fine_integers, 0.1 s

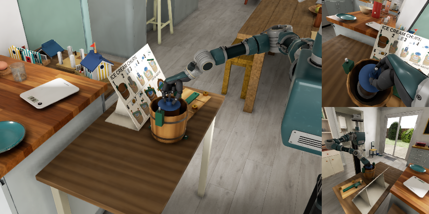R 551 -216 172, 2 39 -92, 100 -1 2, 11, tips 17 29 124, 16 65 125, 6 45 63, -10 43 56, -22 42 51. Base. Camera 136 805 890, 34 -75 -56, -91 -42 2
55050,-21556,17152,-20208,-20021,-4274,1115,1658,2893,12373,1568,6500,12470,633,4517,6260,-1008,4313,5599,-2193,4161,5114,0,0,0

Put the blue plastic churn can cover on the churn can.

54815,-21477,16879,-20206,-20017,-4231,0,1558,4193,12073,1718,5335,12137,634,4520,6253,-1037,4253,5608,-2155,4166,5129,8,9,2
